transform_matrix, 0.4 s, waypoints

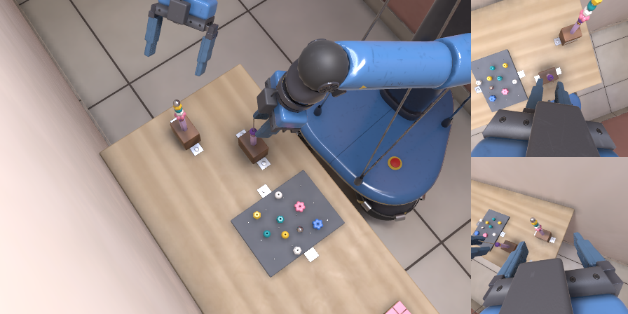R 588 -249 193, 62 30 -72, 43 -90 0, 94. L 539 -55 146, 30 -21 -93, -58 -81 0, 27. Base. Camera 795 181 1002, -19 -25 -95, -76 66 -2
right matrix: 0.655 0.428 0.623 0.588 0.309 -0.904 0.296 -0.249 0.690 -0.001 -0.724 0.193; gripper: 0.094
left matrix: 0.757 -0.582 0.297 0.539 -0.542 -0.813 -0.210 -0.055 0.364 -0.002 -0.932 0.146; gripper: 0.027
base: 0.000 0.000 0.000

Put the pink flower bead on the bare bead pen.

right matrix: 0.653 0.430 0.624 0.587 0.312 -0.903 0.296 -0.248 0.690 0.002 -0.723 0.194
left matrix: 0.858 -0.399 0.323 0.537 -0.374 -0.917 -0.139 -0.007 0.352 -0.002 -0.936 0.143; gripper: 0.030
base: 0.000 0.000 -0.001
